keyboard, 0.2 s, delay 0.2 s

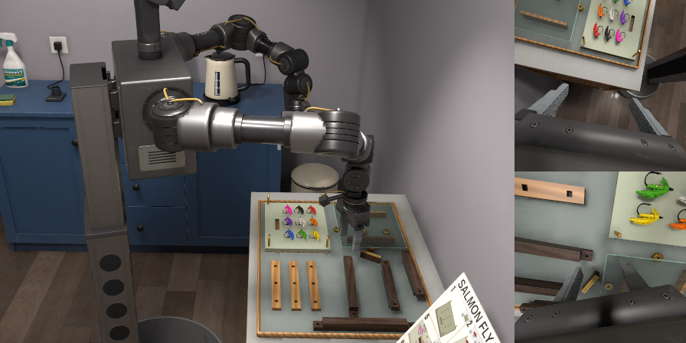R 276 965 1362, 0 100 0, -33 0 94, 65. L 147 877 1767, 0 90 -44, -100 0 0, 110. Base. Camera 1850, 1 48 88, 100 -1 0

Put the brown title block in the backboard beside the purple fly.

R> d17 f1 s7 q11
